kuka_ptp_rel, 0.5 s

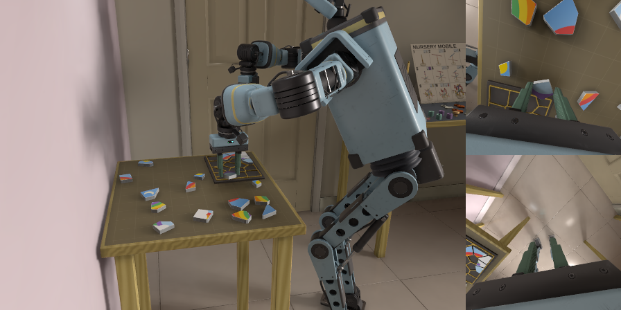R joints 107 26 -76 103 -97 100 75, 477 -88 151, 0 1 -100, 0 -100 -1, 27. L joints -20 91 28 128 79 -75 -12, 343 418 53, 0 1 -100, 79 62 0, 42. Torso joints 401. Base. Camera -124 1465 542, 37 -86 -35, -92 -39 -1

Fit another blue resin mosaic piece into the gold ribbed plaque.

R: PTP_REL {A1 0.27, A2 -0.01, A3 0.15, A4 0.06, A5 0.16, A6 0.18, A7 0.07}
L: PTP_REL {A1 -10.39, A2 17.33, A3 6.37, A4 3.74, A5 2.08, A6 9.25, A7 61.98}
L: GRIP(37.2)
SET_torso({t1 -1.7})
